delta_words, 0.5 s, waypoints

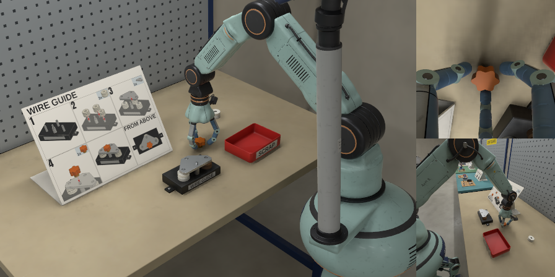R -33 1024 1615, -1 100 0, 48 0 -88, 46, tips 0 -31 147, 27 15 146, -27 16 147. Base. Camera 1046, 0 53 85, 100 1 0

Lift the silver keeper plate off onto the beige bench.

R left 3 up 52 near 23 cw 2 open 30t500485500i513508501m487507500
